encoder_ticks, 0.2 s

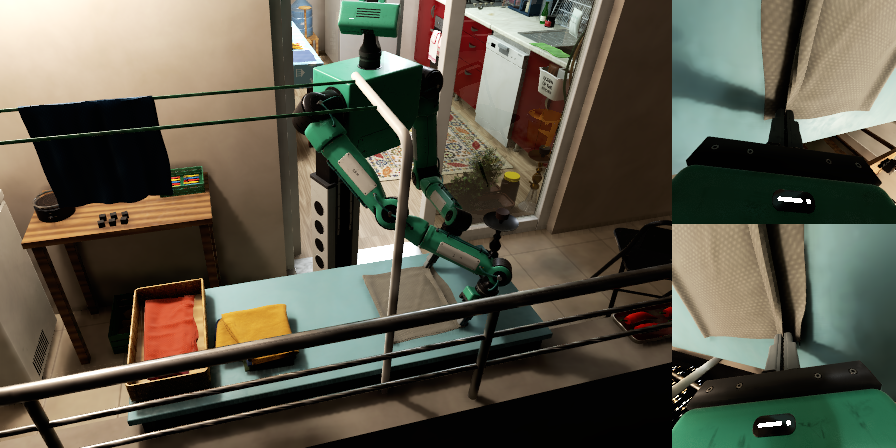R joints 51 -9 -47 28 15 -96 -125, 659 -89 824, -17 -41 -90, 36 82 -44, 2. L joints 2 7 -28 101 33 -96 9, 392 32 821, -18 -40 -90, -36 -82 44, 2. Torso joints 808. Base. Camera 1314 -1117 2013, -64 50 -58, 61 79 1
2623,1943,1515,2369,2220,960,629,2,2073,2129,1730,3192,2425,954,2147,2,808,0,0,2048

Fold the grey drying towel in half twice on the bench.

2599,1973,1527,2441,2229,952,630,20,2077,2127,1714,3199,2396,948,2164,20,808,0,0,2048
